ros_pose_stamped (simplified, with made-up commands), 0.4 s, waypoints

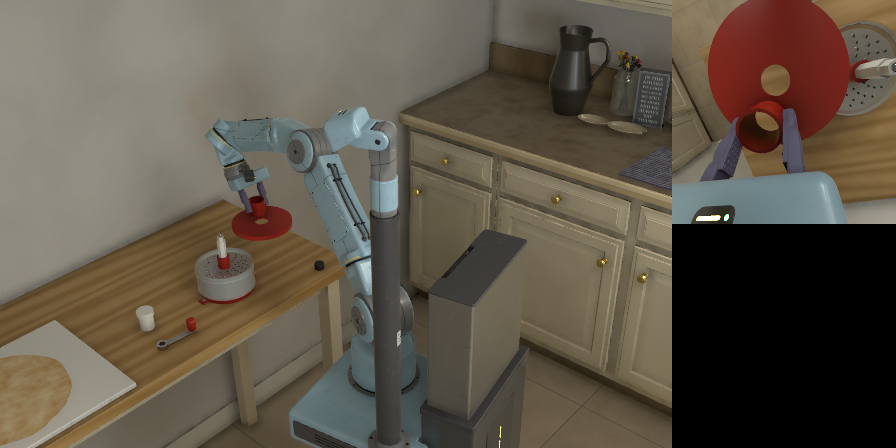R 559 -172 186, -41 12 -90, 29 96 0, 42. Base. Camera -697 1260 1222, 49 -71 -50, -84 -54 -5
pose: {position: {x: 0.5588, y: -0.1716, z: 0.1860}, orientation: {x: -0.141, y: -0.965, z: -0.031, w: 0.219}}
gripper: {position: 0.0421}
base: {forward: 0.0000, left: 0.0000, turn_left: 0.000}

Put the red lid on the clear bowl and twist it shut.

pose: {position: {x: 0.5547, y: -0.1303, z: 0.2098}, orientation: {x: 0.176, y: -0.959, z: 0.041, w: 0.216}}
gripper: {position: 0.0326}
